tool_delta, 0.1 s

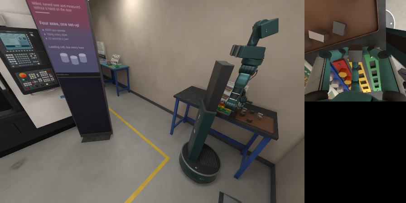R 1041 679 1089, 1 100 -1, -100 1 2, 30, tips 0 -25 152, 22 13 152, -16 9 150. Base. Camera 775, 2 50 87, 100 -4 0

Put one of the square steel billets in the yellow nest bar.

R454533503499499484485t500523489i473482482m518489489 B500500500
